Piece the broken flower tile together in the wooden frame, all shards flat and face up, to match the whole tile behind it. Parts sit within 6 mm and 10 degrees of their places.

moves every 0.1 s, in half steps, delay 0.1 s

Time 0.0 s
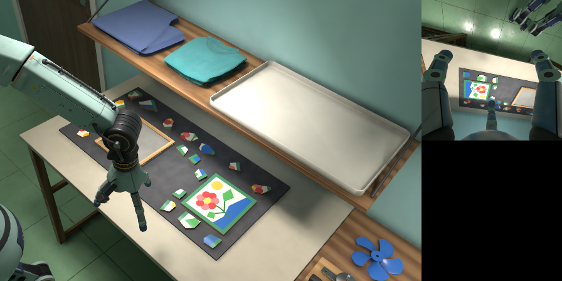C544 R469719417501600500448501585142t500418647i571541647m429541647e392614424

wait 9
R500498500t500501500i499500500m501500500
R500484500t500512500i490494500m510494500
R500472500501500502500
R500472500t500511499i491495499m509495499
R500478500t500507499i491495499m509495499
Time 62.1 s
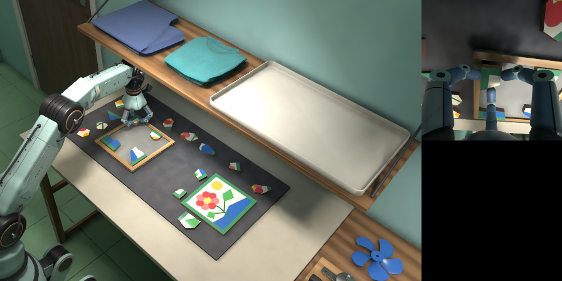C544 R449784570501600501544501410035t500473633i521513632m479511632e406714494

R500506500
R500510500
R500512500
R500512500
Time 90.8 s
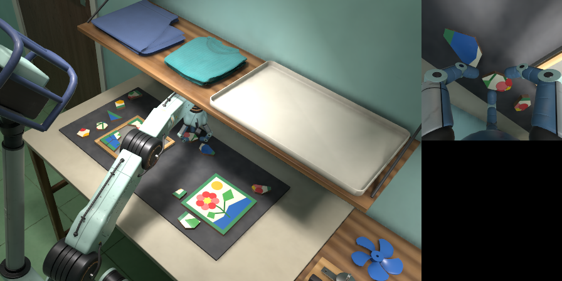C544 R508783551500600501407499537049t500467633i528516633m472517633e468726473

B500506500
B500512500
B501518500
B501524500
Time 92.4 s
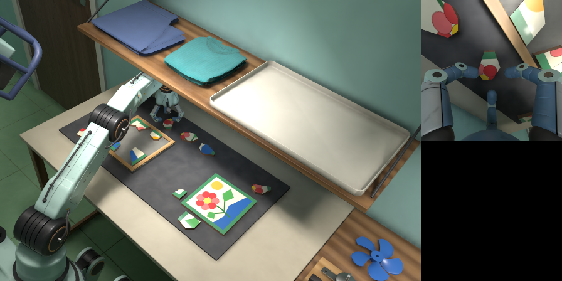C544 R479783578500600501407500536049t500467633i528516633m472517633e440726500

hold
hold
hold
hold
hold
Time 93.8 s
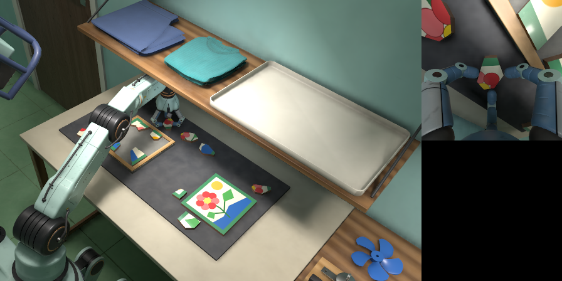C544 R481790578500600501407500537049t500467633i528516633m472517633e440726500

hold
hold
Rt500505499i496497499m504497499
hold
hold
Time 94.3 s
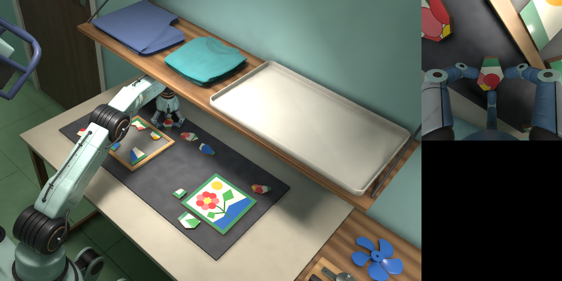C544 R481790578500600501407500537046t500469633i527515633m473516633e440726500

Rt500497500i500500499m504498500
Rt500498500i497498498m502499499
Rt500502499i493496497m506497497
Rt500507497i488494494m509495494
Rt500508497i489494495m510494495
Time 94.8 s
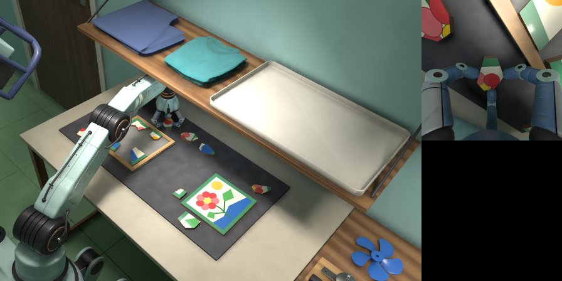C544 R481790578500600501407500537042t500469633i525514632m476514632e440726500

R500498500t500508496i490494495
R500496500
R501492502
R501486502i490493495m510495495
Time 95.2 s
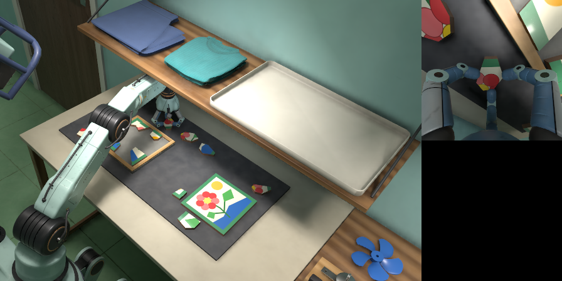C544 R481790578500600501407500537040t500470633i523514632m477513632e440726500

R500480500
R499476498
R499476498
R501480496
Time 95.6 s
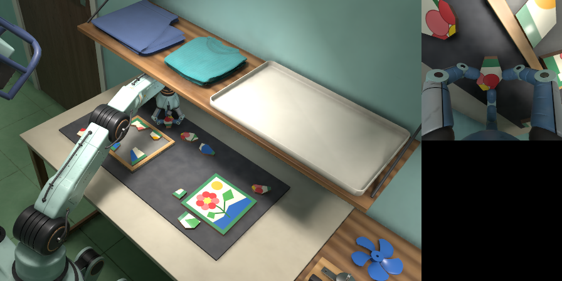C544 R481786578500600501407500537040t500470633i523514632m477513632e440726500

R501486496498506501500
R501492502498516501500
R500498506500530500500
R499500502500544500500
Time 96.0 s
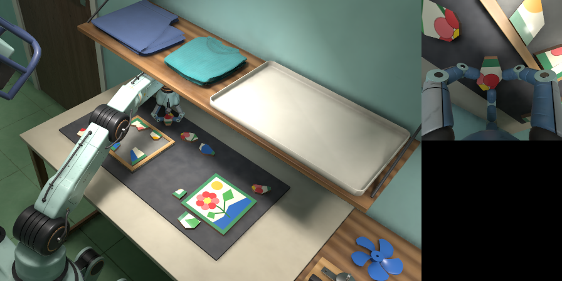C544 R481783577500600501409500542040t500470633i523514632m477513632e440727501

R499500498500558500500
R499500498500568500500
R499498498500578500500
R501498498500584500500
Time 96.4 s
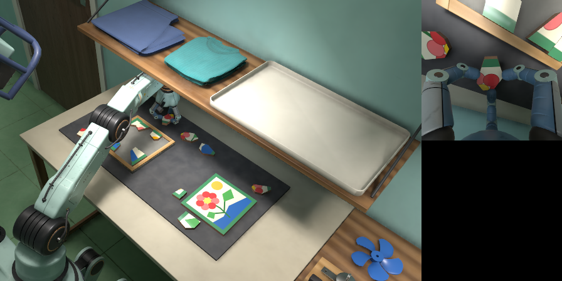C544 R481783578500600501435499576040t500470633i523514632m477513632e440727500

R502500499500584500500
R500500500500584500500i491492494
R499500498498586501500
R499500498499586502500
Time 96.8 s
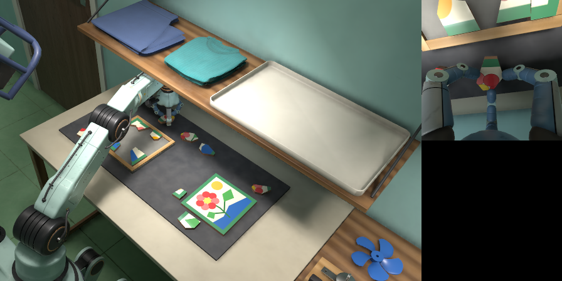C544 R481783577500600501492499600040t500470633i523514632m477513632e440726500

R501502498500584500500
R501500498500584500500
R499498498500586500500
R502500499500584500500
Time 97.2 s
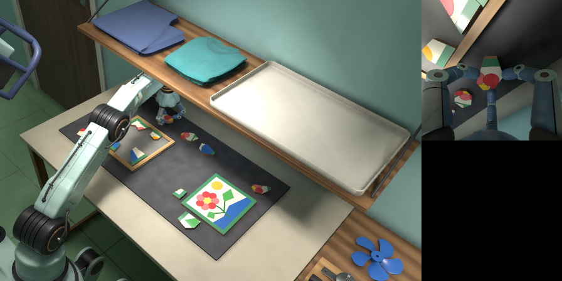C544 R481783577500600501555499584040t500469633i524514632m477513632e440726500

R502500499500586500500
R499498498500586500500
R499498498500586500500
R499498498500584500500
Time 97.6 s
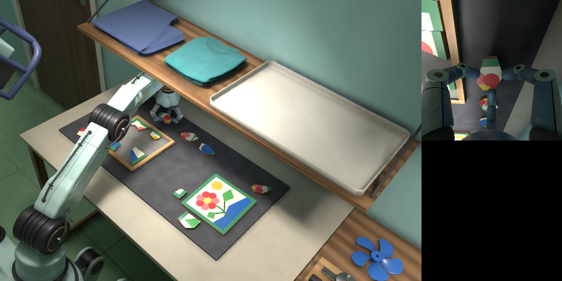C544 R481783577500600501594500534040t500469633i524514632m477513632e440725499

R501500498498586501500
R501500498498586501500
R500500500500584500500
R500498500500584500500i490492494m509494496
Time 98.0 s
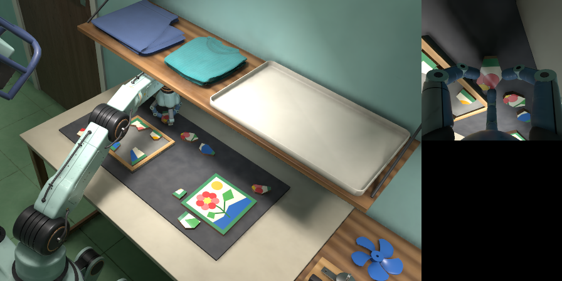C544 R481783576500600501595500470040t500469633i524514632m477513632e440725499

R499498498500582500500
R501500498500582500500
R501498498500572500500
R500498500500560500500
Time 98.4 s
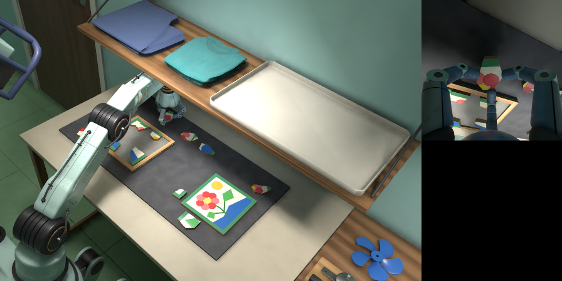C544 R481783576500600501560501420040t500469633i524513632m477513632e440724499

R500498500500544500500
R500500500500526500500
R500500500500512500500
hold
